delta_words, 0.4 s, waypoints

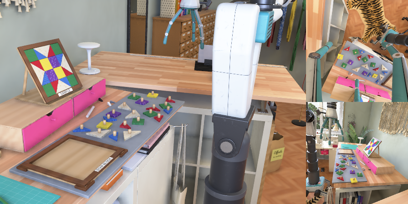R 158 253 1407, -1 100 0, -42 -1 -91, 175, tips 0 -96 200, 83 48 200, -83 48 200. Base. Camera 572, 1 36 93, 100 -4 0

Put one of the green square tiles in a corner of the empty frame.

R right 1 down 24 near 1 close 18t500513500i489494500m511494500 B500500500
